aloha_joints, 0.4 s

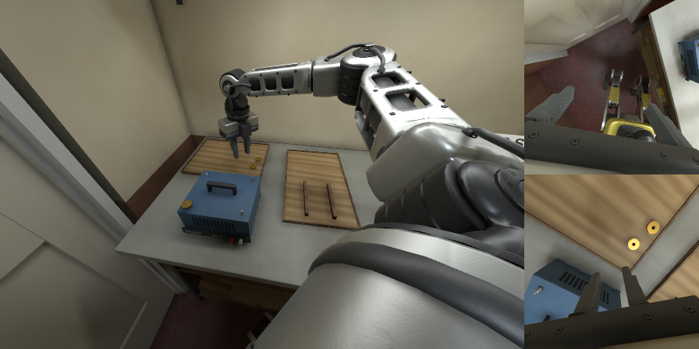R joints 105 52 -113 81 -79 81 33, 507 -335 114, -1 0 -100, -11 -99 0, 32. L joints 155 50 -111 116 -41 100 -117, 282 192 366, 0 0 -100, 0 -100 0, 110. Torso joints 350. Base. Head -42 42. Camera 102 -57 450, 55 -50 -67, -67 -74 0
[2.703, 0.866, -1.940, 2.027, -0.715, 1.753, -2.037, 1.00, 1.829, 0.900, -1.972, 1.411, -1.377, 1.409, 0.570, 0.29, 0.350, 0.000, 0.000, 0.000, -0.741, 0.730]

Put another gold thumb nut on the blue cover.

[2.702, 0.867, -1.941, 2.030, -0.716, 1.751, -2.037, 1.00, 1.687, 0.891, -1.937, 1.065, -1.373, 1.374, -0.374, 0.29, 0.351, 0.000, 0.000, 0.000, -0.740, 0.730]
